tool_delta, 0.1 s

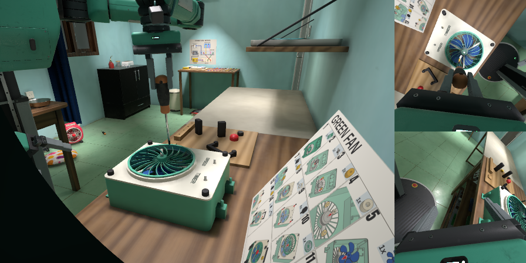R -398 290 523, 36 57 74, 79 -61 9, 110. L -91 94 562, 4 100 -6, -100 4 -1, 31. Base. Camera 1153, 0 37 93, 100 1 0

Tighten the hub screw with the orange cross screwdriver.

L512503496500506481491 B500500500
